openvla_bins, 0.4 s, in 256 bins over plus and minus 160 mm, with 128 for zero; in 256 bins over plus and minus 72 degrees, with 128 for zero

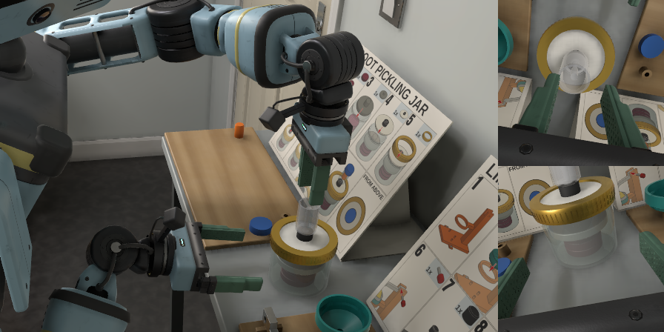R -6 146 985, 94 9 32, 23 53 -82, 110. L 95 33 954, -8 85 52, -25 -52 82, 42. Base. Camera 690, 8 -85 -52

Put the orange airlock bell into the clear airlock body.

128 128 128 128 128 128 254 113 99 186 128 128 128 98 128 128 128
